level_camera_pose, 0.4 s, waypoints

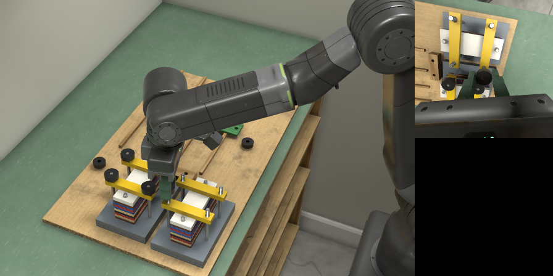R -52 856 818, 0 100 1, -17 1 -99, 29. Base. Camera 1008, 2 66 75, 100 -3 0
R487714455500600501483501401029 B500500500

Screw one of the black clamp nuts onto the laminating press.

R487715455500600500483500401017
